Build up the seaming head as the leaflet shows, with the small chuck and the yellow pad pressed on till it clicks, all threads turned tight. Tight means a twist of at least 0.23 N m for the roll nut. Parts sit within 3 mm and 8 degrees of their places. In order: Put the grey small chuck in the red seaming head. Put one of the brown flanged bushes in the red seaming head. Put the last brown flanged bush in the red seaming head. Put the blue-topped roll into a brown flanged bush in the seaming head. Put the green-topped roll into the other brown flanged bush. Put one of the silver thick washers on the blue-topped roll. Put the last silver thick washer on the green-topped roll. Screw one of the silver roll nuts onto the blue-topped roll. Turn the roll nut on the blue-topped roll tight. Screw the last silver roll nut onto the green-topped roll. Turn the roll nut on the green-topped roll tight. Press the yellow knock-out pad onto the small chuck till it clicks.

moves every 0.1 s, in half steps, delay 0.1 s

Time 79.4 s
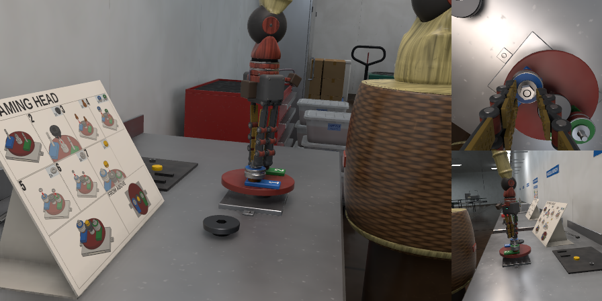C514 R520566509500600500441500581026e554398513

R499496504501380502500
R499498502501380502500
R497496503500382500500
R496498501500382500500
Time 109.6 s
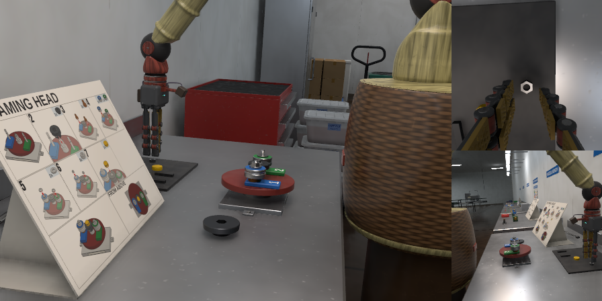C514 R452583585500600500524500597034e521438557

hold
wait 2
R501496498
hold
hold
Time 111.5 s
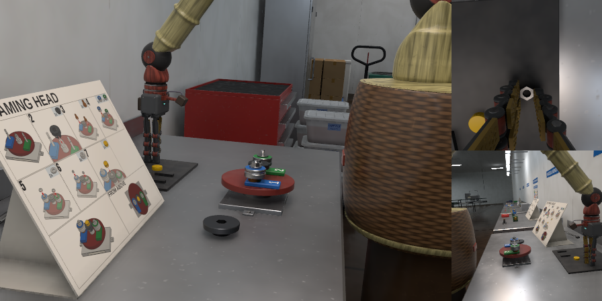C514 R452589585500600500525500597017e520443557

R502496499
hold
hold
R502488499500488500500
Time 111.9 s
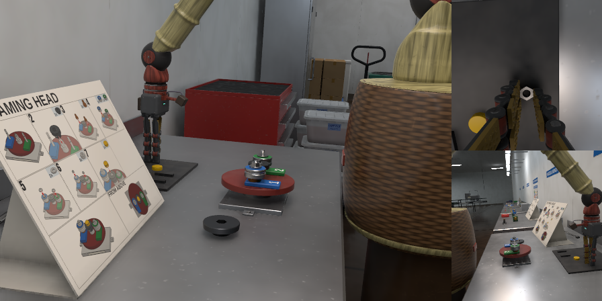C514 R452589585500600500525500597016e520443557

R505480496502476499500
R521472488502460499500
R542472473500450500500
R563466461500444500500
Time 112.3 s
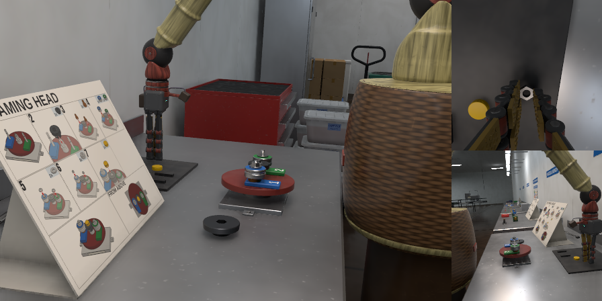C514 R455585583499600500501500600016e522437556

R579462450499442498500
R588458443499442498500
R593458440499442498500
R595458439499442498500
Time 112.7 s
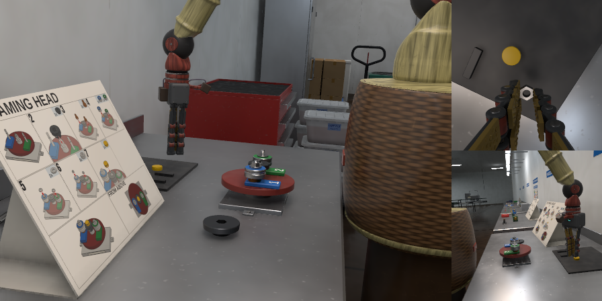C514 R472577572499600500461499592016e530422550

R595460439499442498500
R595460439499442498500
R595462439499442498500
R595462439499442498500
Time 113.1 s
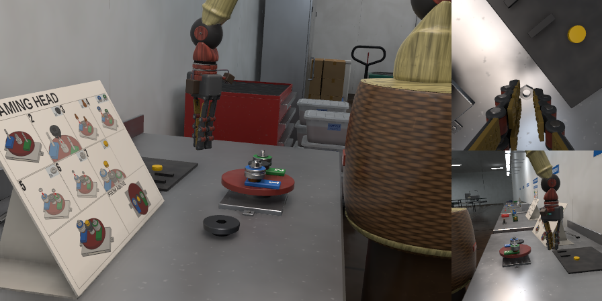C514 R490570559499600501428499569016e540409543

R595462441499444496500
R595464441499444496500
R593466441499442498500
R590472445499442498500
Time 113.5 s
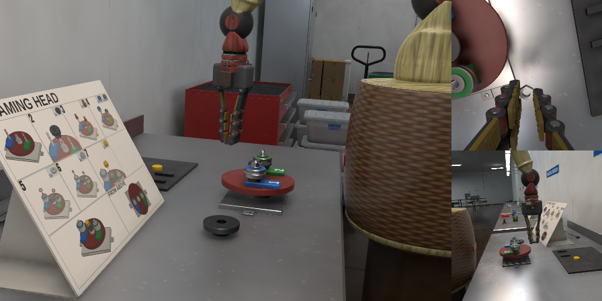C514 R509563547499600501406499535016e551398535

R581476449499442498500
R565484460499442498500
R551492468499444498500
R534500480499454498500
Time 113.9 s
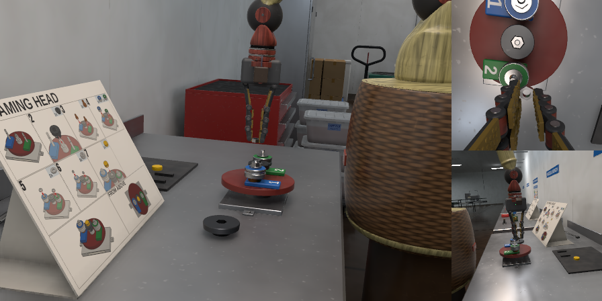C514 R522560538500600501400500496016e559393530

R520504490498466499500
R510504497498482501500
hold
hold
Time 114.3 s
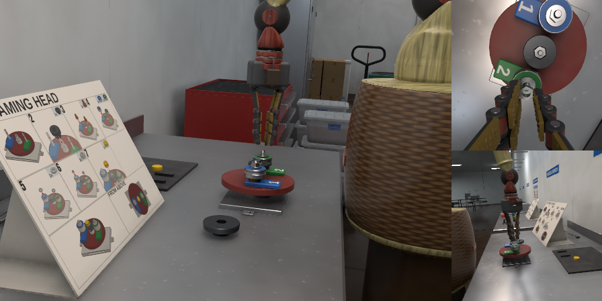C514 R525561536500600500402500480016e559393529

hold
hold
hold
R503498503
hold
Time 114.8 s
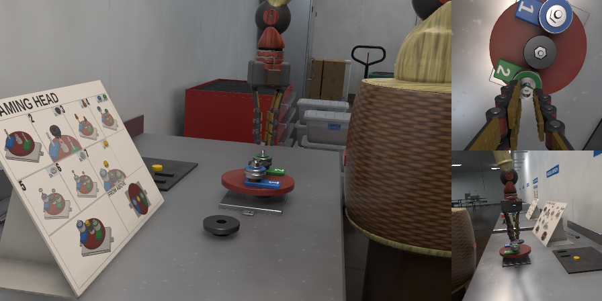C514 R525561536500600500402500480016e559393529

hold
hold
R501504502
R501510502
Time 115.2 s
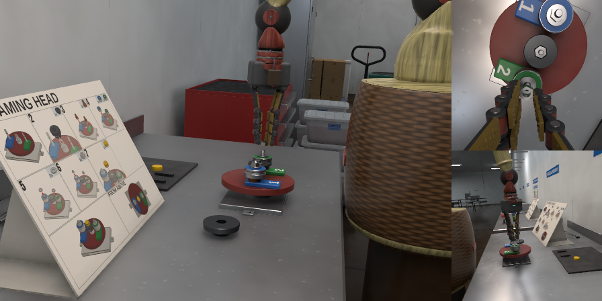C514 R525561536500600500402500480016e559393529

R501512502
R501510502
R502510501
R502510501
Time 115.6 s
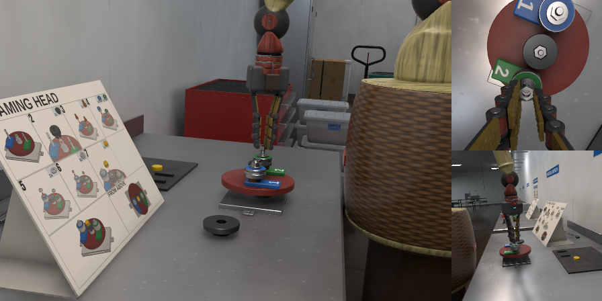C514 R524564536500600500402500480016e556395530

R502508501
R502506501
R502504501
hold
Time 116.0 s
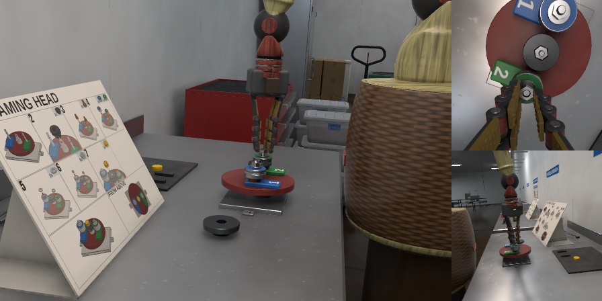C514 R524565536500600500402500480016e555396530

hold
R504502501500544500500
R506502500500590500500
R506502500500616500500
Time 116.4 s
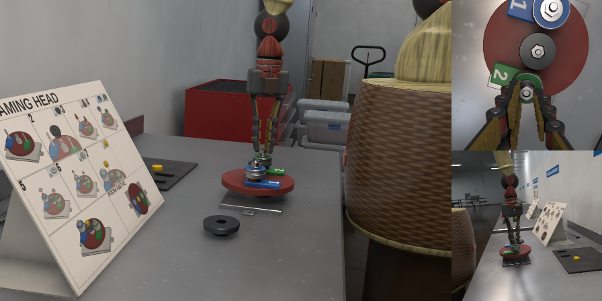C514 R525565536500600500400500508016e555396530

R506502498500618500500
R506502498500618500500
R505502496498618501500
R503502497498618501500
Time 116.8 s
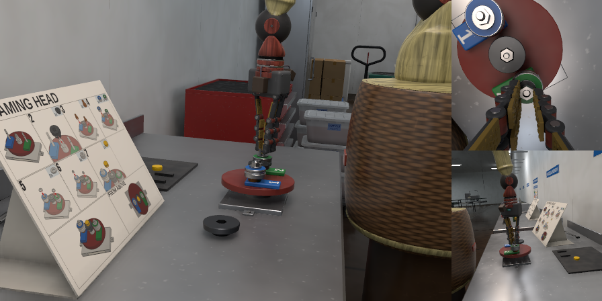C514 R526566536500600500438500578016e556396530

R503500497498618501500
R503500495498618501500
R501500496498618501500
R501500496498618501500
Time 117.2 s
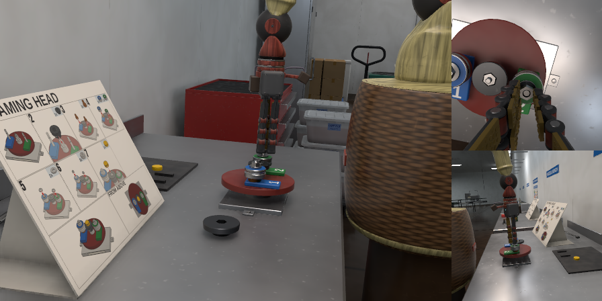C514 R526566535500600500514500599016e555396529

R499500496499618502500
R499500496499618502500
R498500499499618502500
R498500499498618501500
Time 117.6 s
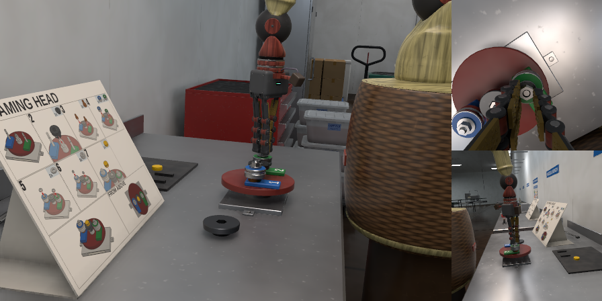C514 R525566534500600500581500558016e555396529

R496498499498618501500
R496498501499618502500
R496498501499618502500
R497498503501616502500
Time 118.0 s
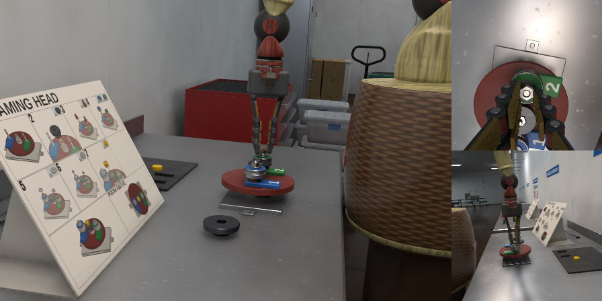C514 R524566534500600500598500480016e554396529

R497498503501616502500
R497498505499616502500
R499498504499616502500
R500496506501616502500
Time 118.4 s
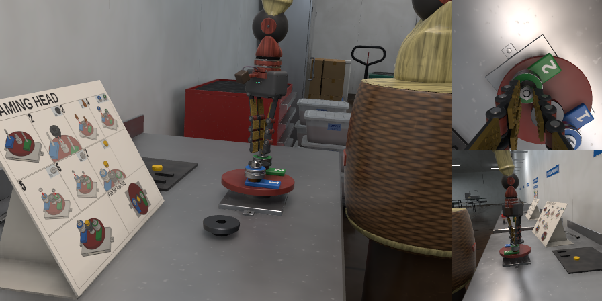C514 R524566534500600500553500415016e554396529

R500496506500608500510
R501496504500572500500
R501496504501530502500
hold
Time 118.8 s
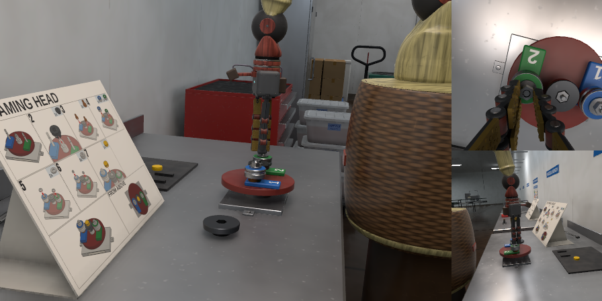C514 R524566535500600500504500400016e554396529

hold
R504498501
R504498501500492500500
R504498499500454500500
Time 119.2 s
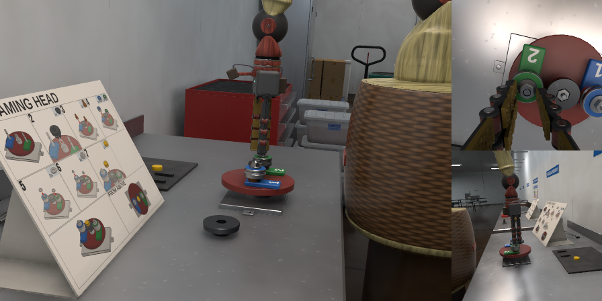C514 R523566535500600500506500400026e554396529

R503498497500412500500
R505498496500386500500
R506496498502382499500
R506496498502382499500
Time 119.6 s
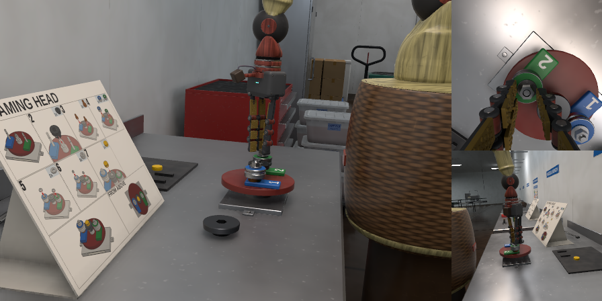C514 R524566534500600500568500427026e554396529

R506496498500382500500
R506498500500380500500
R507498502500380500500
R507498502500380500500
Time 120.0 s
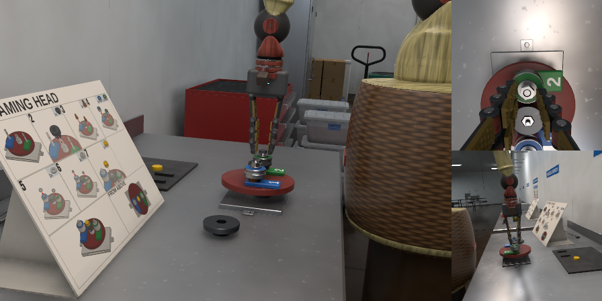C514 R525566534500600500600500501026e554396529

R507496502500382500500
R507496504500382500500
R506498505502382499500
R506498505502380499500
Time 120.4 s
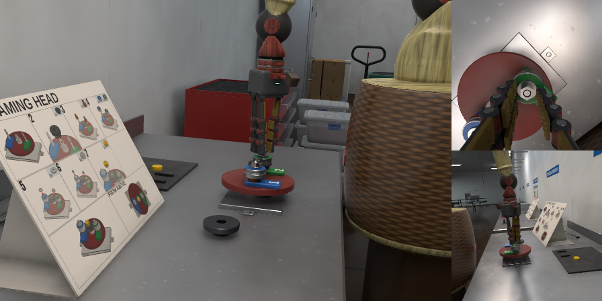C514 R525566534500600500567500574026e555396529

R504498505500380500500
R504496505500382500500
R502498508500382500500
R502498506502380499500
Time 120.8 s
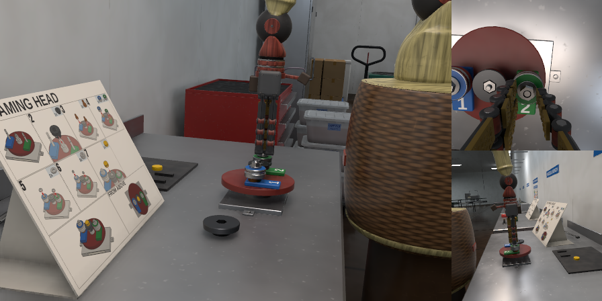C514 R526566535500600500491500600026e555396530

R502498506502380499500
R502496506500382500500
R500496506500388500481
R499498504500422500500
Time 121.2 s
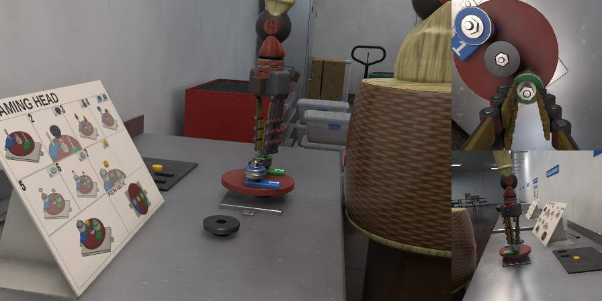C514 R525566536500600500421500562026e554396530

R501498502500460500500
R502498501500486500500
R502496501
hold
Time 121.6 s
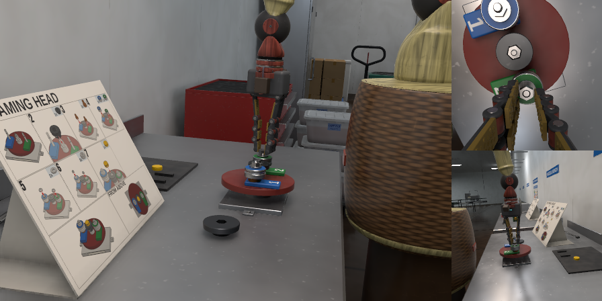C514 R525566536500600500411500546017e554396530

hold
hold
hold
R504496499500546500500
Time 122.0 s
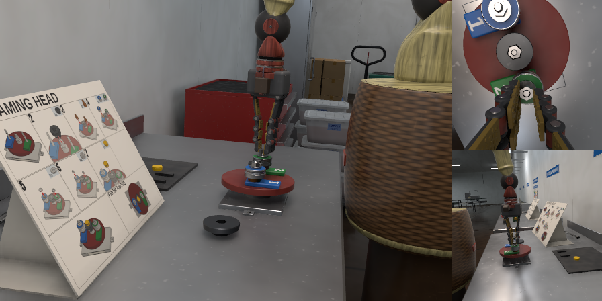C514 R525566536500600500411500546016e554396530

R506496498500594500500
R505496496498620501500
R503496497498620501500
R503496497498620501500
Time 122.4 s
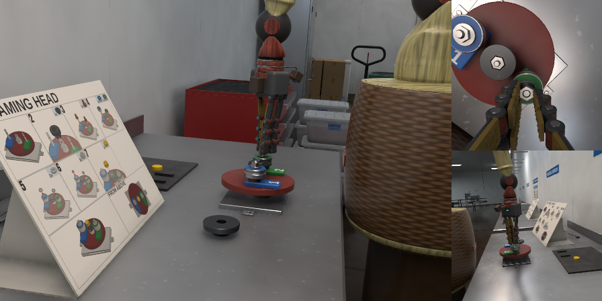C514 R526566535500600500464500593016e554396530

R503496495498620501500
R501496496501620502500
R499496496501620502500
R499496496499622502500
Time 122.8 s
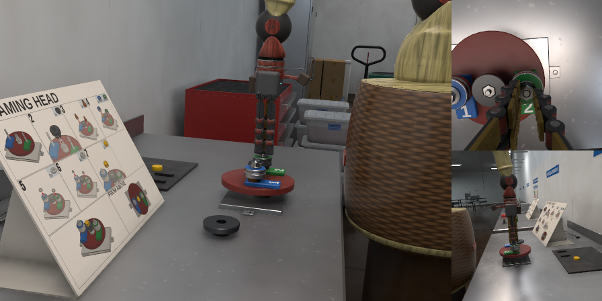C514 R526566535500600501545499589016e554396529

R498496499499620502500
R498496499498620501500
R496496499499620502500
R496496501501620502500
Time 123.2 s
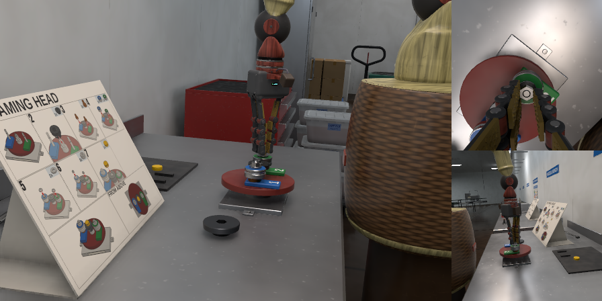C514 R525566534500600500596499526016e554396529

R496496501501620502500
R497496503499620502500
R497496503499620502500
R497496505501620502500
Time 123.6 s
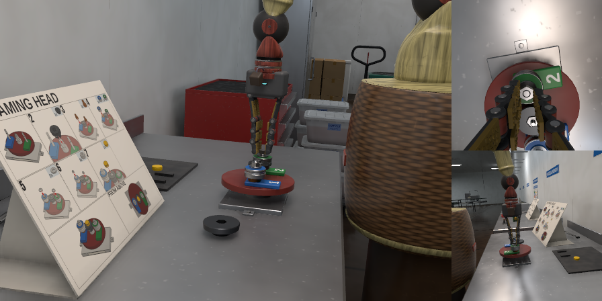C514 R524566534500600500584500446016e554397529

R497496505501620502500
R500496506501622502500
R500496506500614500510
R501496504500574500500
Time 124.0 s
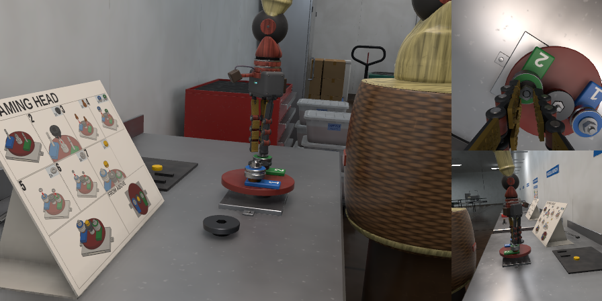C514 R524566535500600500517500402016e554397530

R501496504501530502500
hold
hold
hold
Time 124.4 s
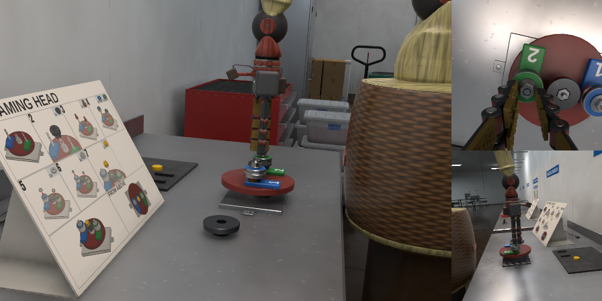C514 R523566535500600500504500400026e554397530

R504498501500492500500
R504498499500454500500
R505498496500412500500
R505498496502386499500
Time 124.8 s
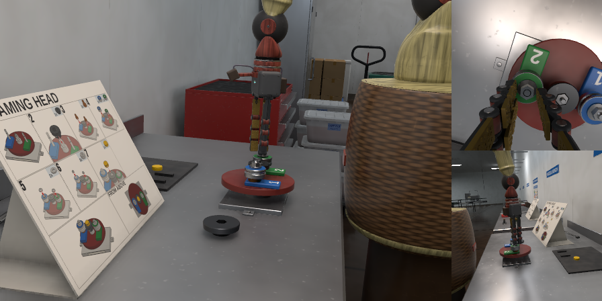C514 R523566535500600500533500406026e554397529

R506496498502380499500
R506496498500380500500
R506496498500382500500
R506498500500382500500
